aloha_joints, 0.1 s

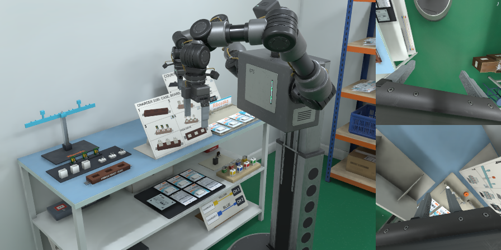R joints 41 121 -63 101 -68 18 -85, 164 -720 1044, 0 0 -100, -26 -97 0, 36. L joints 137 17 -126 88 -74 45 153, 543 203 1234, 0 0 -100, 0 100 0, 110. Torso joints 776. Base. Camera 1104 1284 1703, -41 -83 -38, -89 45 -2
[2.392, 0.296, -2.196, 1.532, -1.285, 0.787, 2.669, 1.00, 0.722, 2.104, -1.107, 1.765, -1.192, 0.322, -1.488, 0.33, 0.776, 0.000, 0.000, 0.000]

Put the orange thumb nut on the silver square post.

[2.387, 0.290, -2.202, 1.519, -1.285, 0.791, 2.660, 1.00, 0.715, 2.097, -1.097, 1.762, -1.197, 0.320, -1.485, 0.33, 0.776, -0.020, 0.000, -0.008]
